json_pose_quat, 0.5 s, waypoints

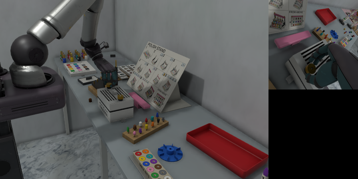R 430 203 126, 1 0 -100, 42 -91 0, 30, tips 15 24 124, 24 69 126, 7 70 125, -10 40 66, -21 39 60. Base. Camera -23 -860 599, 45 80 -40, 87 -49 1
{"arm": {"position": [0.430, 0.203, 0.126], "rotation": [0.001, -0.976, -0.216, -0.006], "gripper": 0.030, "thumb": [0.015, 0.024, 0.124], "index": [0.024, 0.069, 0.126], "middle": [0.007, 0.070, 0.125], "ring": [-0.010, 0.040, 0.066], "little": [-0.021, 0.039, 0.060]}, "base": [0.000, 0.000, 0.000]}

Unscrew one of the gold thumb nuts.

{"arm": {"position": [0.427, 0.204, 0.126], "rotation": [0.001, -0.914, 0.406, -0.001], "gripper": 0.020, "thumb": [0.015, 0.029, 0.124], "index": [0.024, 0.062, 0.126], "middle": [0.007, 0.065, 0.125], "ring": [-0.010, 0.040, 0.065], "little": [-0.021, 0.039, 0.059]}}
